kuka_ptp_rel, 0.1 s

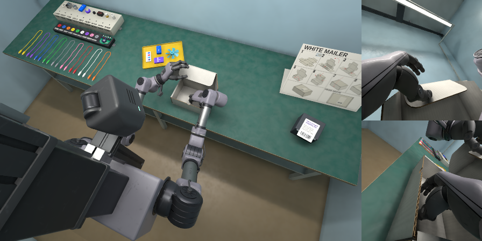R joints 33 -12 75 34 -92 -68, 587 -41 24, 6 16 -99, 18 97 17, 49, tips 15 15 125, 23 79 125, 5 80 125, -11 40 66, -27 38 59. L joints 26 2 87 105 -46 -70, 656 43 236, 52 -83 -20, -26 7 -96, 53, tips 17 -12 124, 23 -79 125, 5 -80 125, -11 -40 66, -27 -38 59. Torso joints 469. Base. Camera 81 -269 1109, 31 23 -92, 39 -91 -10

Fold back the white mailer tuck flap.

R: PTP_REL {A1 0.14, A2 0.01, A3 -0.17, A4 0.02, A5 0.07, A6 -0.02}
R: GRIP(53.2)
L: PTP_REL {A1 0.91, A2 -0.61, A3 2.85, A4 -4.34, A5 0.34, A6 5.26}
L: GRIP(58.7)
